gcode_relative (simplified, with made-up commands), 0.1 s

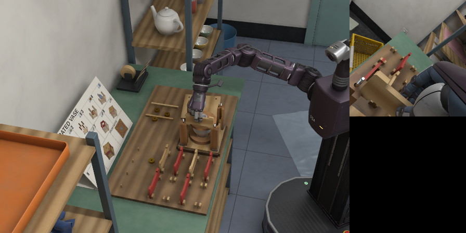R 602 -167 204, 3 0 -100, 61 79 2, 3, tips 12 32 105, 20 47 105, 5 48 106, -8 36 47, -18 35 42. Base. Camera 1174 1102 1468, -25 -70 -67, -93 37 -4

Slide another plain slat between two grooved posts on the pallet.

G91 G1 X1.2 Y0.1 Z-2.2 A0.2 B0.2 C-0.1 S0.0
